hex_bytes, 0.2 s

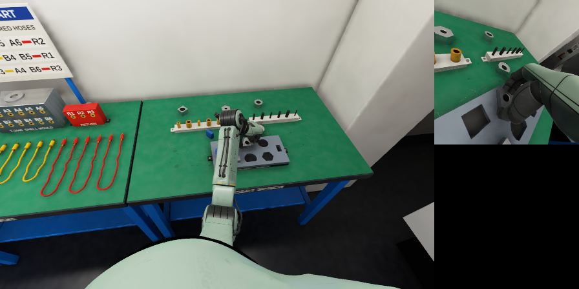R 136 722 605, 0 100 0, 81 0 59, 44, tips 19 25 148, 31 88 150, 8 88 150, -14 52 67. Base. Camera 772, 0 77 63, 100 0 0

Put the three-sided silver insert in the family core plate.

8007FF80C800800800BD97E373582F80E86C80E80C86E81C800800800800800800
